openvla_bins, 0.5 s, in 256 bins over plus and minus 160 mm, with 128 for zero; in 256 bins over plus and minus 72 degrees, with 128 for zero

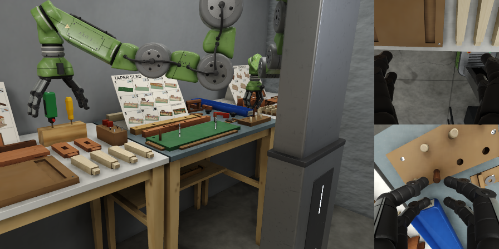R 383 -107 1689, -1 96 27, -94 8 -34, 22, tips 18 -19 147, 18 19 146, -18 19 147, -18 -19 147. L -380 -49 864, -1 96 27, 73 -18 66, 126, tips 18 74 147, 18 -74 147, -18 -74 147, -18 74 147. Base. Camera 436, 1 -96 -27

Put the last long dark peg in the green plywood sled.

128 141 132 128 128 128 44 128 128 128 128 128 128 128 128 128 128 128 128 128 128 128 128 128 128 255 128 128 128 128 128 128 128 128 128 128 128 128 128 128 128
